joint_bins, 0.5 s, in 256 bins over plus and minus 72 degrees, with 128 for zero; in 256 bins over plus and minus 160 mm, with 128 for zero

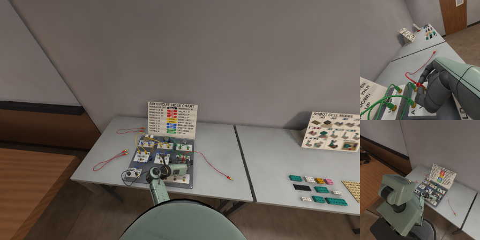R joints -28 -5 98 -61 -86 157, 554 2 79, 83 -17 -53, -26 -96 -9, 0, tips 20 42 128, 25 68 131, 8 54 75, -13 52 67. Torso joints 755. Base. Head 3 44. Camera 112 4 889, 72 4 -70, 5 -100 0

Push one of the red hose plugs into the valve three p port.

130 125 130 132 134 132 0 128 128 128 128 127 128 128 128 128 128 127 128 128 128 128 128 128 128
